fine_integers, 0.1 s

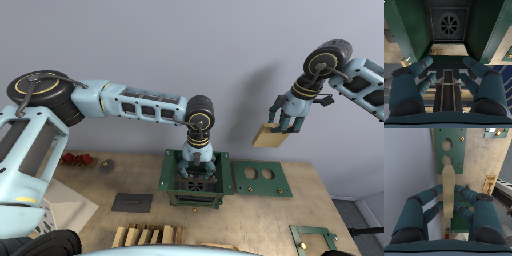R 452 -270 433, 0 0 -100, -100 0 0, 14, tips 19 -14 131, 19 16 131, -19 15 130, -19 -14 130. L 317 0 349, -20 1 -98, 0 -100 -1, 54, tips 18 35 131, 19 -35 131, -19 -32 132, -19 31 132. Base. Camera 132 1 788, 64 4 -77, 6 -100 0
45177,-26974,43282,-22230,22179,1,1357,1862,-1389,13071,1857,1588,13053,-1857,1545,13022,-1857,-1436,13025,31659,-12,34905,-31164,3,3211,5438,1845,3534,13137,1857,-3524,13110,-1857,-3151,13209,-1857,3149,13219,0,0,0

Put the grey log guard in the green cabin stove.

45164,-26865,43361,-22231,22173,1,0,1862,408,12270,1857,-1311,11550,-1857,-1252,11524,-1857,1362,11426,31619,-263,34713,-31257,-4,3231,5489,1845,3554,13138,1857,-3601,13104,-1857,-1495,12889,-1857,1490,12898,2,2,1
